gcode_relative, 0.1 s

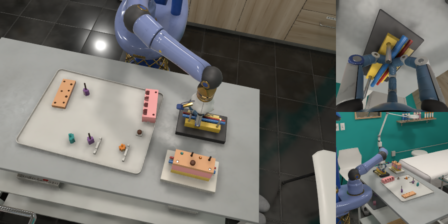R 519 351 856, -4 0 -100, -100 -3 4, 7, tips 0 -17 133, 6 6 132, -7 6 133. Base. Camera 1162 271 1805, -56 -3 -83, -20 98 9

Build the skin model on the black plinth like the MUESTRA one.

G91 G1 X0.0 Y0.0 Z0.0 A0.0 B0.0 C0.0 S13.6
M100 (thumb) 0.0 -1.0 0.5
M100 (index) 3.0 1.6 0.4
M100 (middle) -3.1 1.6 0.8
